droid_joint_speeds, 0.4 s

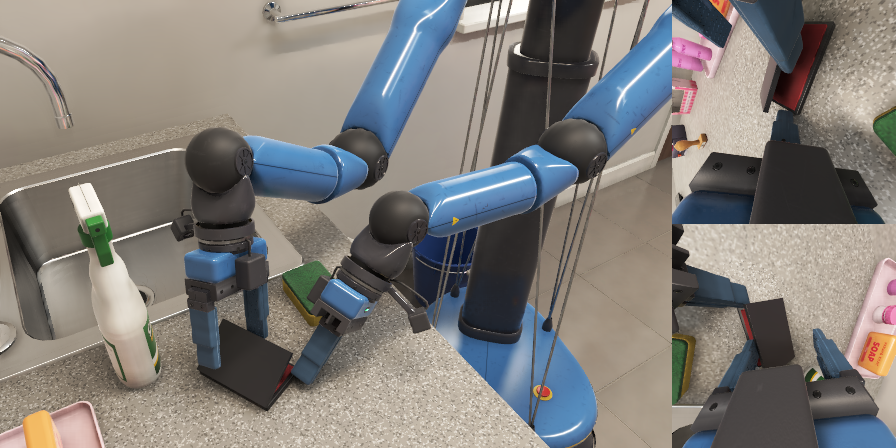R joints 21 41 81 15 -104 -88, 681 -381 68, 37 13 -92, 90 -30 32, 78. L joints -43 50 47 -9 -52 -58, 666 -295 21, 60 -39 -71, -74 8 -67, 0. Torso joints 627. Camera 1111 -141 613, -77 -20 -61, -25 97 0

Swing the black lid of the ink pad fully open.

[-0.06, 0.21, -0.27, -0.11, 0.29, 0.07, 0.51, 0.00, 0.00, 0.01, 0.00, -0.01, 0.00, 1.00, 0.000]
